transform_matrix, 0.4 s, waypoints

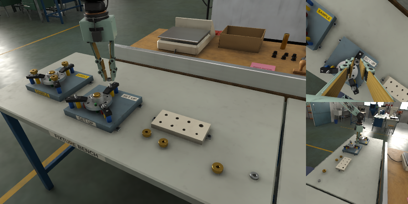R 896 400 142, 0 -2 -100, 48 -88 1, 23. Base. Camera 287 -204 579, 69 43 -58, 50 -86 -5
matrix: 0.877 0.480 -0.005 0.896 0.480 -0.877 -0.015 0.400 -0.011 0.011 -1.000 0.142; gripper: 0.023
base: 0.000 0.000 0.000

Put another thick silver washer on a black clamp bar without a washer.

matrix: 0.876 0.481 -0.001 0.896 0.481 -0.876 0.001 0.401 0.000 -0.001 -1.000 0.133; gripper: 0.014
